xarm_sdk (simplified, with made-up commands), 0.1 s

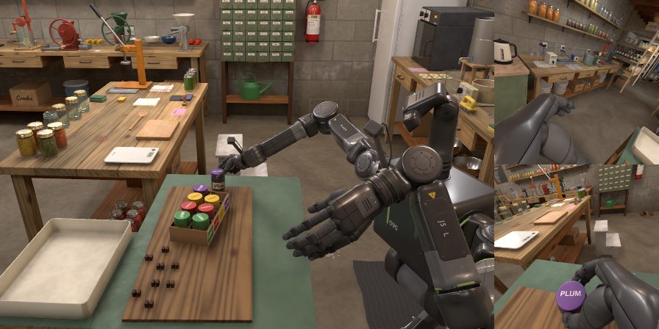R 385 -741 96, 65 -27 -71, -38 -92 0, 48, tips 14 15 124, 24 78 125, 6 78 125, -10 40 60, -21 39 55. L 482 170 446, 57 -57 -59, -73 -68 -5, 96, tips 15 12 123, 21 -106 124, 4 -106 125, -13 -107 122, -28 -104 102. Base. Camera 789 739 871, -30 -85 -43, -94 33 0
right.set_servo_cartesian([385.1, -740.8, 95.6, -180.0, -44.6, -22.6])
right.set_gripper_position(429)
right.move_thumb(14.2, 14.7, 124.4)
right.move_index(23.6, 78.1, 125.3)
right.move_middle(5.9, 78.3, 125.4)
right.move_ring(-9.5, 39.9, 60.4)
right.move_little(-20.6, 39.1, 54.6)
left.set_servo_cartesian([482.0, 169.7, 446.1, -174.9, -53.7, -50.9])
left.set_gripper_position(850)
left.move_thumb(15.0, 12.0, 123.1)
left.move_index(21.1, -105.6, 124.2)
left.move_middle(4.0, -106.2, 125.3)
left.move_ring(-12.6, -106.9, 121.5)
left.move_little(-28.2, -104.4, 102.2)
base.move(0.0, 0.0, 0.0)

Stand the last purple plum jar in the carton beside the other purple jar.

right.set_servo_cartesian([386.4, -736.8, 130.8, -180.1, -45.0, -20.0])
right.set_gripper_position(297)
right.move_thumb(16.8, 43.9, 118.2)
right.move_index(22.5, 64.3, 123.2)
right.move_middle(5.5, 63.2, 121.8)
right.move_ring(-9.6, 39.9, 58.1)
right.move_little(-20.5, 38.9, 53.1)
left.set_servo_cartesian([482.0, 170.6, 446.1, -174.9, -53.8, -50.9])
base.move(-0.1, -0.1, 0.0)
